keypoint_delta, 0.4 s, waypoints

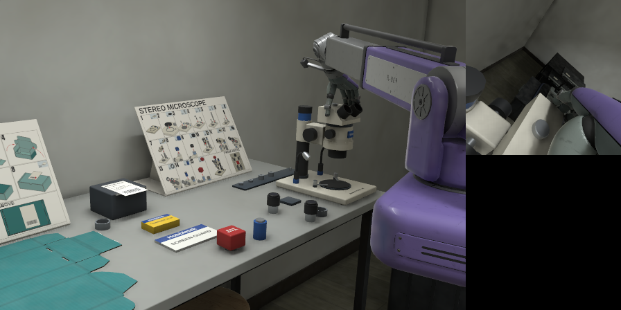R 341 259 1639, 0 100 -2, 68 2 73, 93, tips 15 -11 121, 21 110 114, 4 107 122, -12 107 118, -28 101 99. Base. Camera 530, 1 24 97, 100 -3 0

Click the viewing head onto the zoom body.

R500512499502499503496499496t493521501i501491503m500485502r501491503l499501499 B500500500
